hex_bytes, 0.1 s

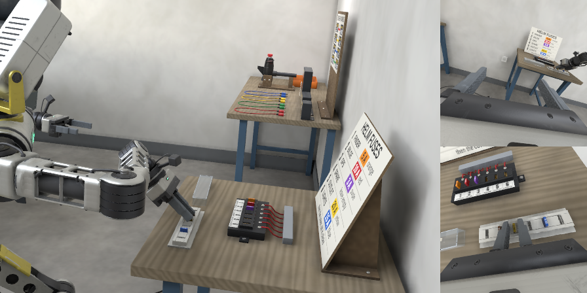R -44 537 1120, 71 69 -9, -13 0 -99, 18. L -457 467 1608, 99 7 -14, -13 -8 -99, 110. Base. Camera 572, 2 30 95, 100 -7 0

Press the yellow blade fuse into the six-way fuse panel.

800800800800800800FFF800800800800800800000800800800
